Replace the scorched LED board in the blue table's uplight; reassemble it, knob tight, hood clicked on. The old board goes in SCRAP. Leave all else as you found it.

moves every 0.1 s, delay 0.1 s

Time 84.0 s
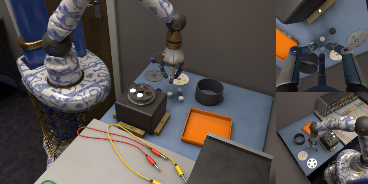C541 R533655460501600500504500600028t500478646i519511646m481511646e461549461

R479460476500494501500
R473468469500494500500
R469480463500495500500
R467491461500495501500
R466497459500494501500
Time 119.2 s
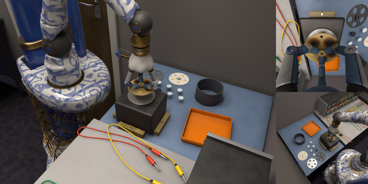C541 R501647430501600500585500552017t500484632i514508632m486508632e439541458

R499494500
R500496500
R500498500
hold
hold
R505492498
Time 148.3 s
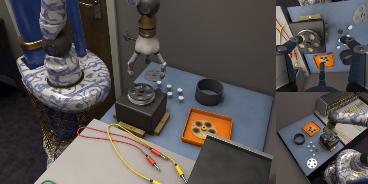C541 R509638447500600499591500542106t500437647i551530647m448530647e437540462

R516500539501509500500t500507500i490494500m510494500
R515501538500508500500t500508500i490494500m510494500e510503510
R515504538500508499500t500508500i490494500m510494500e512504511
R515509537501508499500t500508500i490494500m510494500e515504510
R514515534501509500500t500508500i489494500m510494500
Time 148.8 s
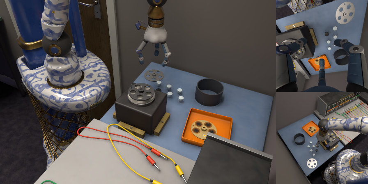C541 R517640468501600500596500528075t500448647i537521647m463521647e444542467

R513522530500509500500t500509500i489494500m511494500
R511528526500508499500t500512500i489494500m511494500
R508533520500508499500t500512500i489494500m511494500
R506537515501508499500t500512500i495497500m505497500
R504539510501509499500t500512500i495497500m505497500
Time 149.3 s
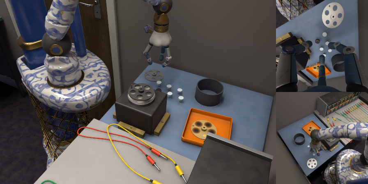C541 R522656481500600500599500512042t500465647i522513647m477513647e456547472

R502539506500509500500t500513500m504498500
R500538503500508500500t500502499i495497498m505497498
R500534501500508499500t500501500i499499500m502499500
R500524500500506499500t500501500i499499500m501499500
R500515500500504499500t500507499i496498499m504497499
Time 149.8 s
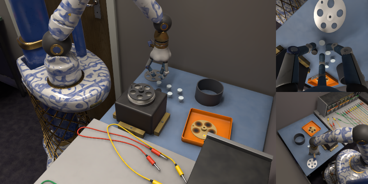C541 R523675482500600499600500497031t500473647i519511647m481511647e467553476

R500506500t500501500i501500500m499500500
Rt500502500m499501500
hold
hold
R499508499
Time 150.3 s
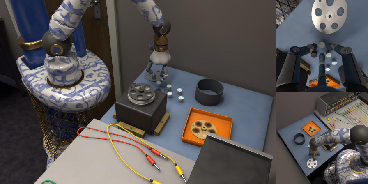C541 R523676482501600500600499496028t500477646i519511646m481511646e467554476

R499516499
R500517500
R500514500
R500507500
hold
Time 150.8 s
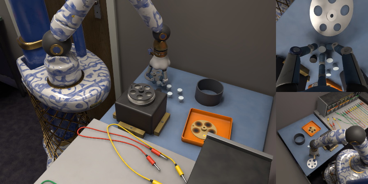C541 R523683482501600500600499496028t500478646i519511646m481511646e472557477

hold
R500500500t500502500i498499500m502499500
Rt500505500i496498500m504497500
Ri496498500
Rt500505500i496498500m504497500
Rt500505500i495498500m504498500
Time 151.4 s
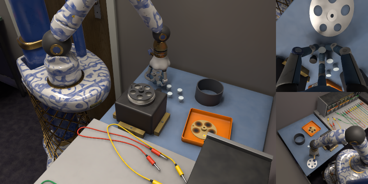C541 R523683482501600500600499496020t500482647i516509647m484509647e472557477

Rt500502499i496498498m504498498
Rt500505497i493496496m508496496
Rt500506497i492495495m509495495
Rt500506497m508496496
hold
hold
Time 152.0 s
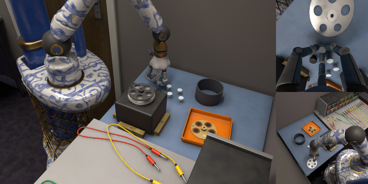C541 R523683482501600500600499496018t500483646i515509646m485508646e472557477

R500489500
R500476500
R500461500
R500451499
R498445496500500501500
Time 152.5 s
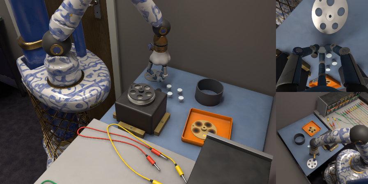C541 R523671482501600500600499496018t500483646i515509646m485508646e463551475

R496446493
R493448486
R488452479
R482459469
R479468461
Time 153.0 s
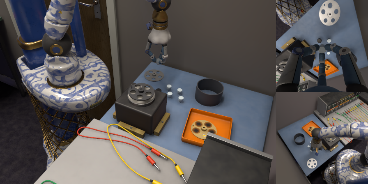C541 R519644475501600500600499496018t500483646i515509646m485508646e445542469

R476480455
R474490452
R472497450500500501500
R473500451
R473501450
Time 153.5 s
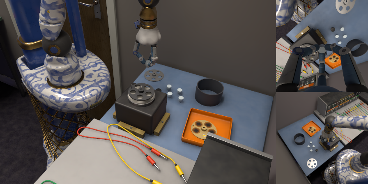C541 R505636450501600500600499496018t500483646i515509646m485508646e432539463

R473503451
R477513459
R482522468
R490524482
R496520493
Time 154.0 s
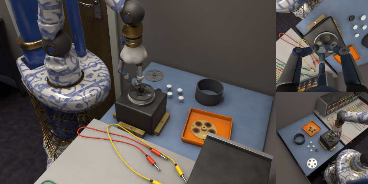C541 R494643429501600500600499496018t500483646i515509646m485508646e432539460

R499517499
R500514500
R500509500
hold
hold
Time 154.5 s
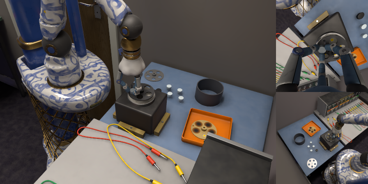C541 R494650428500600500600500496018t500483646i515509646m485508646e436540460

hold
Rt500503499i496498498m504498498
Rt500501500i499500500m501500500
Rt500499500i501500500m499500500
Rt500498500i501501500m499501500
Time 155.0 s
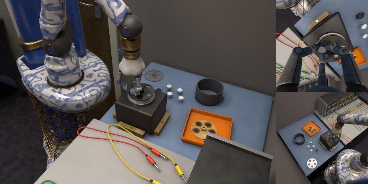C541 R494650428500600500600500496020t500482647i516509647m484509647e436540460

Rt500498500i502501500m498501500
Rt500497500i502501500m498501500
Ri503501500m498501500
Ri502501500
hold
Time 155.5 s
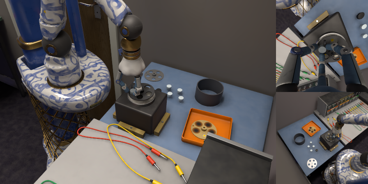C541 R494650428500600500600500496026t500479647i519510646m482510647e436540460

hold
R500495500
R500486500
R504477505m499501500
R512472513500502500500
R521477523500503500500
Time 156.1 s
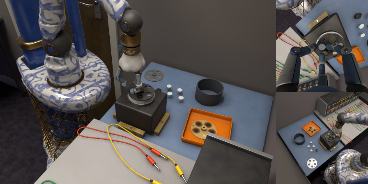C541 R495643430501600500600499495027t500479647i519511646m481511647e432539461

R529487532500504500500t500499500
R534496538501505500500
R535500539501505500500
R534501539500505500500e524506510
R535501540500505499500e525507513
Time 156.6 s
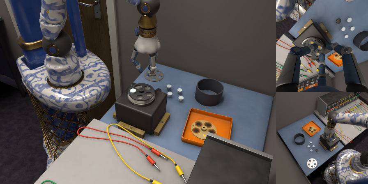C541 R510638448500600500599500487028t500478647i519511646m481511647e441541464

R535505539500505499500
R533511537500505499500
R531520534501505499500
R527529530501504499500
R522538524500505499500
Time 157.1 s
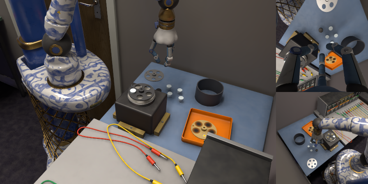C541 R528645468500600500598500478028t500478647i519511646m481511647e457547471

R516545518500505499500
R509549511501505499500
R505550506501505499500
R502544502500504499500
R500533500500503499500
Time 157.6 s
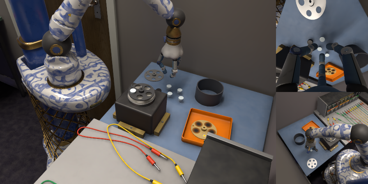C541 R534669475500600500595500469028t500478647i519511646m481511647e471557475

R499520499
hold
R500501499500501500500
hold
hold
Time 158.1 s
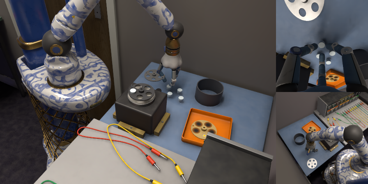C541 R534676475500600500594500466028t500478647i519511646m481511647e474559475

R499508500
R498516500
R499518500
R499513499
R499507499
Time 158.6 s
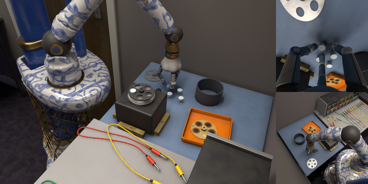C541 R534682475500600500594500466028t500478647i519511646m481511647e477562475

hold
R500500500
hold
R500500500t500503500i498499500m503498500
Rt500505500i496498500m505497500
Rt500505500
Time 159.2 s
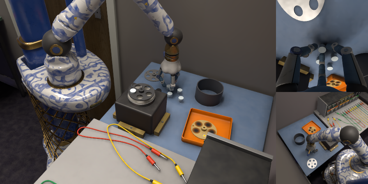C541 R534683475500600500594500466024t500480647i518510646m483510647e477562475

Rt500505500i496498500m505497500
Rt500501500i499500500m501499500
Rt500503498i495497498m505497497
Rt500507496i491495495m509495494
Rm509495495
hold
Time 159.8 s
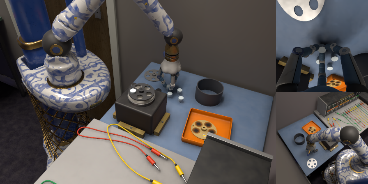C541 R534683475500600500594500466018t500483646i515509646m486508646e477562475

Rt500506498
hold
hold
R500489500
R500476500
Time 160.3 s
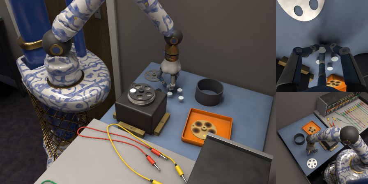C541 R534683475500600500594500466018t500483646i515509646m486508646e476561475

R500460500
R500450499
R498445497
R495444493
R491446485
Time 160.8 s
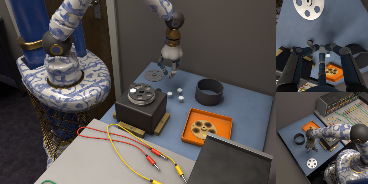C541 R533659474501600500594499467018t500483646i515509646m486508646e463551473

R486451477
R480461468
R475470461
R472482456
R470491453
